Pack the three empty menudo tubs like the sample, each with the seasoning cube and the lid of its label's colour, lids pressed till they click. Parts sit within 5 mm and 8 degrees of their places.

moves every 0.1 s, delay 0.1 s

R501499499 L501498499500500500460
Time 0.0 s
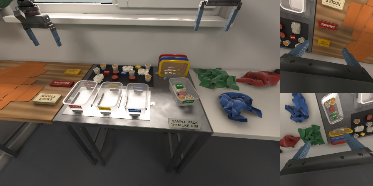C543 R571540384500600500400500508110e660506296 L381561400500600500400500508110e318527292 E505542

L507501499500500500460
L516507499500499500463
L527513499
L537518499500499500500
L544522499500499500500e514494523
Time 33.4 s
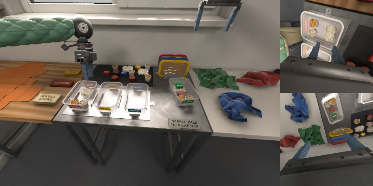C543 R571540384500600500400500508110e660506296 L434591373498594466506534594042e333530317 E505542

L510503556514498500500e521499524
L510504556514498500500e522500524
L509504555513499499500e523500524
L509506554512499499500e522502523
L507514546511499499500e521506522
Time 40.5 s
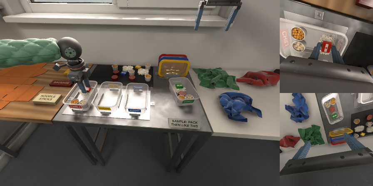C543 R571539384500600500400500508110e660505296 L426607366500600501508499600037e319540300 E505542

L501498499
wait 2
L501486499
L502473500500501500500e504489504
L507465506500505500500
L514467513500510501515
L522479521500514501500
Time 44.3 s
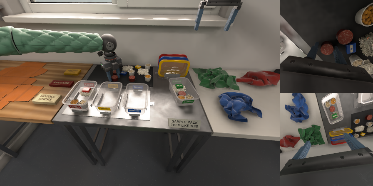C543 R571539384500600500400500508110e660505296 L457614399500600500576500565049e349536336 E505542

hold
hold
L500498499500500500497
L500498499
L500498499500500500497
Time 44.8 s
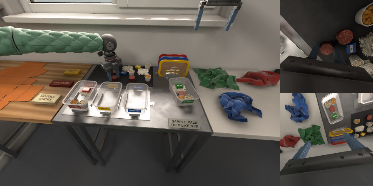C543 R571540384500600500400500508110e660505296 L457614399500600500576500565043e350536336 E505542

hold
L500499499500500500497
hold
hold
hold
L500499499500500500497
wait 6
L500491499
L500483499
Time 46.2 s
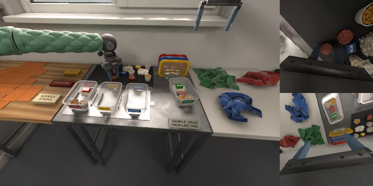C543 R571539384500600500400500508110e660505296 L457613399500600500576500565037e350536336 E505542

L500471499
L499463497500501500500e502488499
L493459489500505500500e495485492
L486462479500510500500
L479476469500514500500
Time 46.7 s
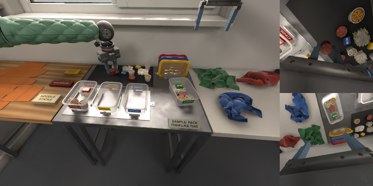C543 R571540384500600500400500508110e660505296 L455597396500600500580500561037e348531333 E505542

L475491464500517500500
L472499461500519500500e473508473
L472500460500519500500e473508471
L474499461500519500500e475509471
L474498461499519500500
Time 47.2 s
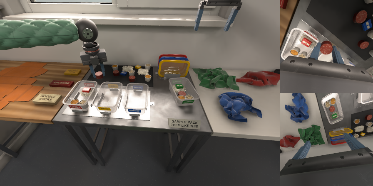C543 R571540384500600500400500508110e660506296 L442594377500600501595499532037e333532317 E505542

L474498460499519501500
L473499460500519501500
L475504462500518500500
L478509466499515500500e481514470
L486515478499510500500e489509482
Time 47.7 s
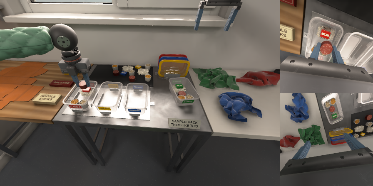C542 R571539384500600500400500508110e660506296 L428595358500600501600500498037e319539298 E505542

L494518490500505500500
L499513497
hold
hold
hold
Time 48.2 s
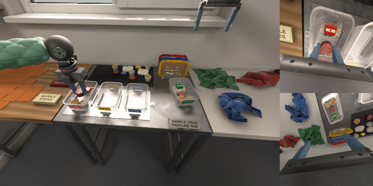C543 R571540384500600500400500508110e660506296 L425602354500600500600500491037e315543292 E505542

hold
hold
L502498499
hold
hold
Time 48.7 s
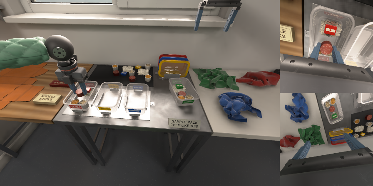C542 R571540384500600500400500508110e660506297 L426601354500600500600500492037e315543292 E505542

hold
L501507500
L501517500
L501522499
L500520499
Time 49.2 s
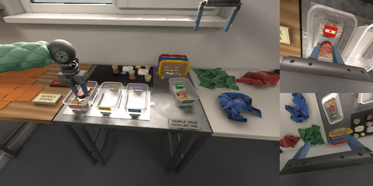C542 R571540384500600500400500508110e660506297 L426606354500600500600500492037e315544293 E505542

L500515499
L500510499500500501500
L501504498
L501501499500500500508
hold
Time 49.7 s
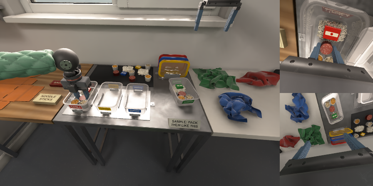C542 R571540384500600500400500508110e660506296 L426613354500600500600500492037e315547294 E505542

L501498499
hold
hold
hold
L500486499
L501472499e503490503
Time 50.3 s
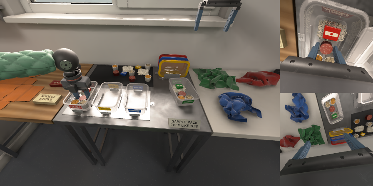C542 R571540384500600500400500508110e660506296 L426613354500600500600500492045e315547294 E505542

L502458501500499500500e504484504
L503452505500497500500e506483507
L508464517502491501500e511484518
L514481529503485501506e517486529
L517494537503482501500e521488535
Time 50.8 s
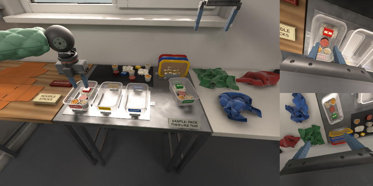C542 R571539384500600500400500508110e660506297 L428594359499600502600501500045e317540295 E505542

L517499539504481501500e524490536
L517499539505480501500e524491535
L517499536505481501500e524492533
L516499536504481501500e524492532
L516499537504481501500e526493532
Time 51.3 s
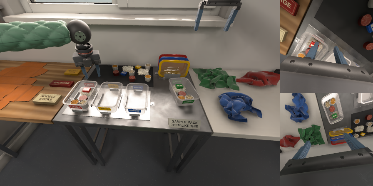C543 R571540384500600500400500508110e660505296 L436594379496600508594501535051e328534311 E505542

L517499539505481501500e527493532
L517500537505481501500e528494531
L516499537505481501500e529494530
L516499537504481501500e530496530
L516499537504481500500e531497529
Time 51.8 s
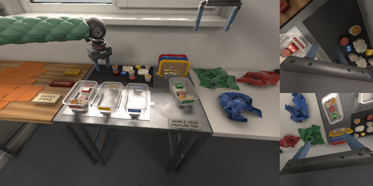C543 R571540384500600500400500508110e660505296 L445594400490599513576499565051e341529326 E505542

L516499537505481500500e533497529
L516500537505481501500e535497529
L516500538505481501500
L514505536504482501500
L511510533504483501500
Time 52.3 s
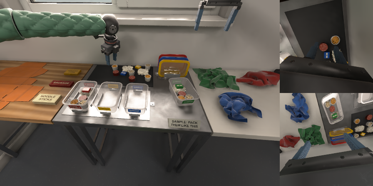C543 R571540384500600500400500508110e660505296 L453595420484598515548494587051e356527339 E505542

L505517523503489500500
L499519512502495500500e512512511
L497512504e507507506
hold
hold
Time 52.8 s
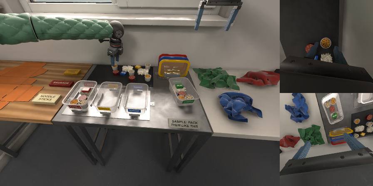C543 R571539383500600500400500508110e660505295 L455602429481597516536492593051e364530345 E505542

hold
hold
hold
L498499499
hold
L498499499
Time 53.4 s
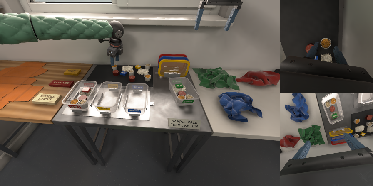C543 R571539384500600500400500508110e660505295 L455602429481597516536491593051e364530345 E505542

hold
hold
hold
L497506499500500500497
L495513500
L495516501
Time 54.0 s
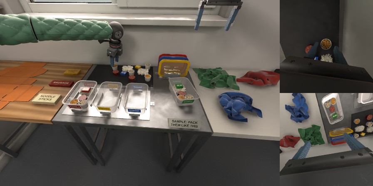C543 R571539384500600500400500508110e660505296 L454604429481597516536492593051e363530345 E505542

L497513501
L498508500
hold
hold
L500498499500500500497
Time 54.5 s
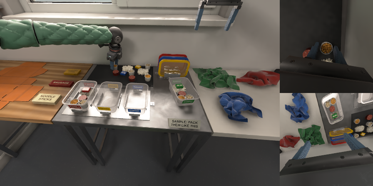C543 R571539384500600500400500508110e660505295 L453610430481597516536492593048e363533345 E505542

hold
L500499499500500500497
hold
L499498499500500499497
hold
